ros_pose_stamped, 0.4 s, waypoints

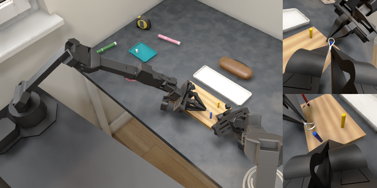R 503 -115 28, 26 71 -66, 94 -33 2, 0. L 482 -57 65, 26 -80 -54, -92 -38 12, 5. Camera -187 -449 1100, 44 47 -77, 63 -77 -11
right_pose: {position: {x: 0.5032, y: -0.1146, z: 0.0280}, orientation: {x: -0.739, y: -0.531, z: -0.345, w: 0.231}}
right_gripper: {position: 0.0000}
left_pose: {position: {x: 0.4819, y: -0.0574, z: 0.0652}, orientation: {x: 0.746, y: -0.464, z: 0.366, w: 0.307}}
left_gripper: {position: 0.0050}

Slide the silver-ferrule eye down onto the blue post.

right_pose: {position: {x: 0.5027, y: -0.1152, z: 0.0280}, orientation: {x: -0.739, y: -0.532, z: -0.345, w: 0.230}}
left_pose: {position: {x: 0.4777, y: -0.0474, z: 0.0572}, orientation: {x: 0.755, y: -0.470, z: 0.354, w: 0.290}}
left_gripper: {position: 0.0001}
